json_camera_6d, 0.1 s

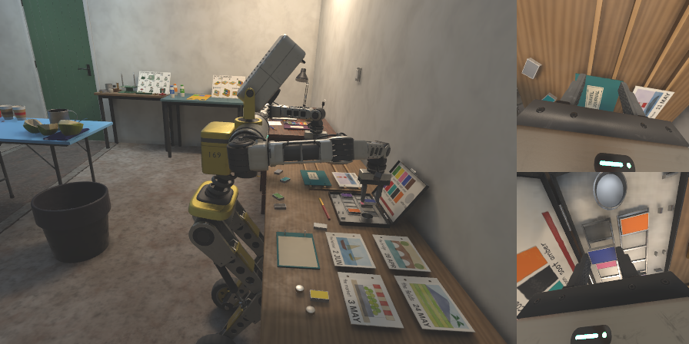R 447 109 1214, -4 93 38, -100 -5 3, 46. L 285 -90 1566, -3 92 38, 100 5 -4, 60. Base. Camera 596, 4 -92 -38
{"right": {"position": [0.447, 0.109, 1.214], "rotation": [-0.049, 0.374, -0.926, -0.998, -0.054, 0.031], "gripper": 0.046}, "left": {"position": [0.285, -0.090, 1.566], "rotation": [0.052, -0.378, 0.924, 0.998, 0.051, -0.035], "gripper": 0.060}, "base": [0.000, 0.000, 0.000]}

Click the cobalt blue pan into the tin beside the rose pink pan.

{"right": {"position": [0.447, 0.117, 1.218], "rotation": [-0.051, 0.375, -0.926, -0.998, -0.053, 0.034], "gripper": 0.036}, "left": {"position": [0.285, -0.090, 1.566], "rotation": [0.052, -0.377, 0.925, 0.998, 0.051, -0.035], "gripper": 0.060}, "base": [0.000, 0.000, 0.000]}
